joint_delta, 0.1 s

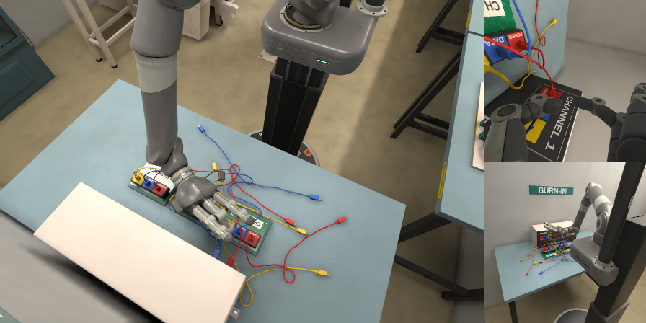R joints 29 68 8 97 -75 -78 30, 655 41 170, 42 86 -30, -2 34 94, 20, tips 0 -16 150, 30 122 159, 0 27 160, -30 122 160. Torso joints 970. Base. Camera 778 135 839, -44 -20 -87, -43 90 1

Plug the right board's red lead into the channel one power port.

R496497495505501508492502t500496504i500502498m500499500r500504496
